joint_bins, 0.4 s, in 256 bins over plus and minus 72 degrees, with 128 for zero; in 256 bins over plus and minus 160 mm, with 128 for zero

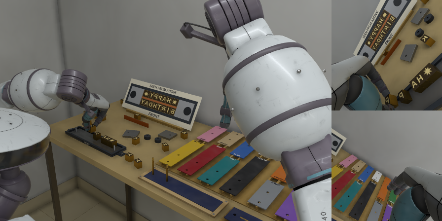R joints 163 62 -62 109 -88 110 -133, 650 -320 287, 0 0 -100, 100 0 0, 119, tips 21 -14 152, 30 130 154, 6 130 155. L joints 148 59 -74 133 63 -115 56, 673 285 59, 3 45 -89, -100 -7 -7, 8, tips 22 -38 153, 24 -77 155, 9 -55 78. Torso joints 79. Base. Camera 25 -616 562, 71 59 -38, 64 -77 1

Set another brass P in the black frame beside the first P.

128 128 128 128 128 128 128 255 128 128 128 128 128 128 128 128 128 125 129 127 131 124 130 132 0 128 128 128 128 128 128 128 128 128 128 128 128 128
